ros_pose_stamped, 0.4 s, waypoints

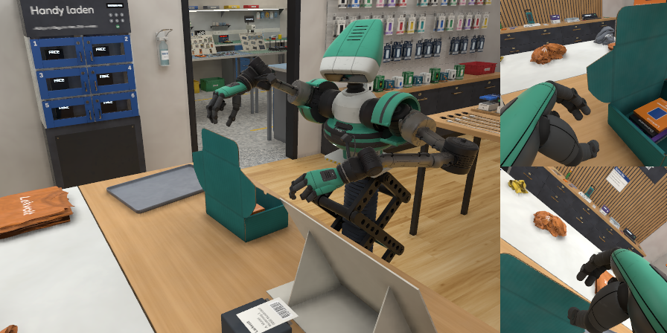R 675 1 370, 34 0 -94, 94 0 34, 40, tips 15 20 124, 24 74 125, 6 74 125, -10 40 66, -22 39 60. L 579 283 188, 10 -61 -79, -95 17 -25, 38, tips 15 -21 124, 23 -73 125, 6 -73 125, -10 -40 66, -22 -40 60. Base. Camera 1343 1132 706, -53 -77 -35, -82 57 -2
right_pose: {position: {x: 0.6749, y: 0.0010, z: 0.3700}, orientation: {x: 0.698, y: 0.696, z: 0.121, w: 0.120}}
right_gripper: {position: 0.0396}
right_thumb: {thumb_x: 0.0151, thumb_y: 0.0197, thumb_z: 0.1242}
right_index: {index_x: 0.0239, index_y: 0.0742, index_z: 0.1252}
right_middle: {middle_x: 0.0060, middle_y: 0.0743, middle_z: 0.1252}
right_ring: {ring_x: -0.0098, ring_y: 0.0401, ring_z: 0.0662}
right_little: {little_x: -0.0215, little_y: 0.0388, little_z: 0.0596}
left_pose: {position: {x: 0.5794, y: 0.2827, z: 0.1880}, orientation: {x: 0.578, y: -0.748, z: 0.286, w: 0.157}}
left_gripper: {position: 0.0375}
left_thumb: {thumb_x: 0.0148, thumb_y: -0.0205, thumb_z: 0.1243}
left_index: {index_x: 0.0234, index_y: -0.0731, index_z: 0.1251}
left_middle: {middle_x: 0.0065, middle_y: -0.0730, middle_z: 0.1251}
left_ring: {ring_x: -0.0099, ring_y: -0.0401, ring_z: 0.0662}
left_little: {little_x: -0.0216, little_y: -0.0395, little_z: 0.0596}
base: {forward: 0.0000, left: 0.0000, turn_left: 0.000}

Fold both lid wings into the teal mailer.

right_pose: {position: {x: 0.6958, y: 0.0012, z: 0.3612}, orientation: {x: 0.698, y: 0.694, z: 0.126, w: 0.124}}
right_gripper: {position: 0.0395}
right_thumb: {thumb_x: 0.0149, thumb_y: 0.0187, thumb_z: 0.1245}
right_index: {index_x: 0.0234, index_y: 0.0742, index_z: 0.1259}
right_middle: {middle_x: 0.0060, middle_y: 0.0745, middle_z: 0.1254}
right_ring: {ring_x: -0.0099, ring_y: 0.0403, ring_z: 0.0669}
right_little: {little_x: -0.0215, little_y: 0.0396, little_z: 0.0592}
left_pose: {position: {x: 0.6484, y: 0.2738, z: 0.2064}, orientation: {x: 0.670, y: -0.556, z: 0.408, w: 0.276}}
left_gripper: {position: 0.0374}
left_thumb: {thumb_x: 0.0149, thumb_y: -0.0207, thumb_z: 0.1242}
left_index: {index_x: 0.0234, index_y: -0.0728, index_z: 0.1255}
left_ring: {ring_x: -0.0099, ring_y: -0.0404, ring_z: 0.0662}
left_little: {little_x: -0.0210, little_y: -0.0387, little_z: 0.0600}
base: {forward: -0.0001, left: 0.0002, turn_left: 0.000}
